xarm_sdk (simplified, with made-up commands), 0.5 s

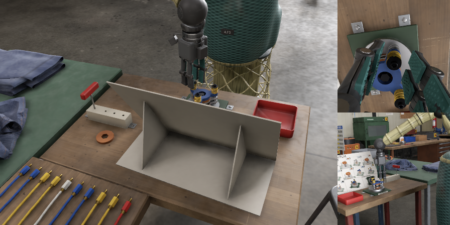R 722 6 116, 0 -1 -100, -90 44 -1, 38. Camera 1534 290 658, -71 -34 -62, -38 92 -7
arm.set_servo_cartesian([722.0, 6.4, 116.1, -179.6, -0.3, -116.4])
arm.set_gripper_position(288)

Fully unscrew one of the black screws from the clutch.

arm.set_servo_cartesian([722.0, 6.8, 115.3, -179.9, 0.3, -116.3])
arm.set_gripper_position(197)
